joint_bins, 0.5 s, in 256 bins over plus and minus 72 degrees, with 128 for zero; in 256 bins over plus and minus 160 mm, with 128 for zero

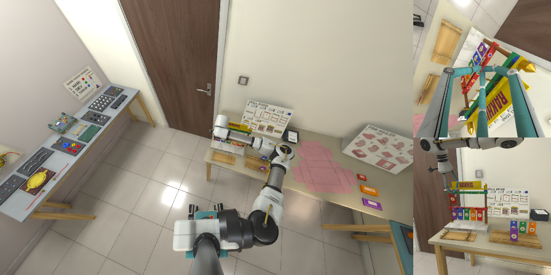R joints 81 37 -87 107 61 -89 86, 659 -145 272, 34 -10 -93, 90 -26 36, 1, tips 0 -7 200, 4 4 199, -6 4 199. Torso joints 466. Base. Camera 48 -9 1197, 53 -1 -85, -3 -100 0

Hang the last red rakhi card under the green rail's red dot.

128 126 128 125 128 128 127 0 128 128 128 128 128 128 128 128 128 128 128 128 128
